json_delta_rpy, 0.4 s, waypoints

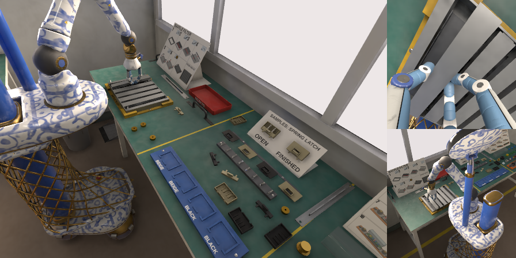R 422 183 43, 1 6 -100, 10 -99 -5, 25, tips 0 -41 152, 4 5 147, -14 3 148. Base. Camera 80 -937 677, 44 62 -66, 84 -53 6

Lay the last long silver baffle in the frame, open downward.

{"arm": {"position": {"x": -3.3, "y": 0.5, "z": -3.9}, "rotation": {"roll": -2.7, "pitch": -0.4, "yaw": 0.1}, "grip": 0.07, "thumb": {"thumb_x": 0.0, "thumb_y": 11.7, "thumb_z": -2.0}, "index": {"index_x": -2.6, "index_y": -8.8, "index_z": -3.5}, "middle": {"middle_x": 3.3, "middle_y": -4.9, "middle_z": -2.5}}, "base": {"forward": -0.2, "left": 0.3, "turn_left": 0.0}}
